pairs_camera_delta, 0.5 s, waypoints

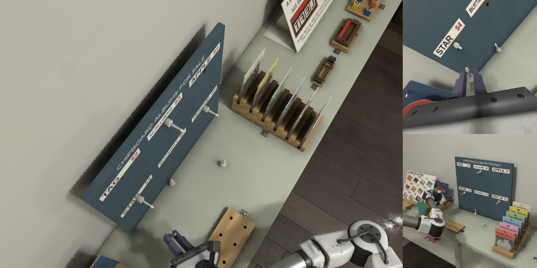R -77 270 964, -61 -46 64, 78 -23 58, 16. Base. Camera 1162, 0 -37 -93

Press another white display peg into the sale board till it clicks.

position x=-7 y=-54 z=-77 rotation rx=-13.9 ry=-15.8 rz=+36.2 grip=-16 | base forward=+0 left=+0 turn_left=+0.0
